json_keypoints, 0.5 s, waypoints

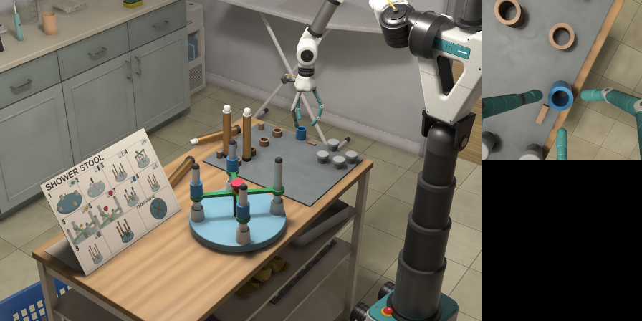R -42 -628 81, 0 0 -100, -100 -8 0, 59, tips 0 -36 200, 31 18 199, -31 18 200. Base. Camera 1709 920 1383, -57 -62 -54, -74 68 0
{"arm": {"points": [-42.2, -628.7, 201.0, -2.3, -625.3, 81.1, -81.3, -631.7, 80.8], "thumb": [0.0, -36.2, 199.6], "index": [31.3, 17.8, 199.5], "middle": [-31.2, 18.1, 199.5]}, "base": [0.0, 0.0, 0.000]}

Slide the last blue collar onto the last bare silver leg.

{"arm": {"points": [-38.4, -632.2, 163.1, 1.2, -628.8, 43.2, -77.4, -635.2, 43.0], "thumb": [0.0, -36.2, 199.8], "index": [31.3, 17.9, 199.5], "middle": [-30.9, 18.0, 199.2]}, "base": [0.1, 0.1, 0.000]}
